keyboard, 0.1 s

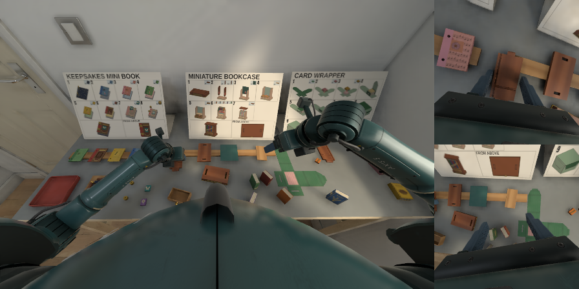R 205 366 301, -12 89 44, 96 0 27, 80. L -178 520 360, 2 89 45, 100 -5 7, 59. Base. Head 0 50. Camera 539, 0 76 65, 100 0 0

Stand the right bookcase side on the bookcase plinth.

L> x11
